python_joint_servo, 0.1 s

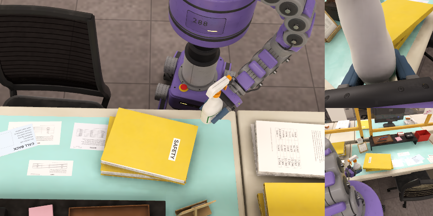R joints -25 30 -29 26 -67 19 15, 441 97 90, 71 -55 -44, -61 -79 0, 55. Torso joints 189. Base. Camera 1269 85 1491, -50 -10 -86, -26 97 4
arm.servo_j([-0.431, 0.524, -0.508, 0.457, -1.163, 0.334, 0.263])
arm.gripper.move(0.055)
torso.move(0.189)
base.move(0.000, 0.000, 0.000)

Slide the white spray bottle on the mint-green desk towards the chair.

arm.servo_j([-0.406, 0.500, -0.529, 0.489, -1.179, 0.305, 0.329])
arm.gripper.move(0.045)
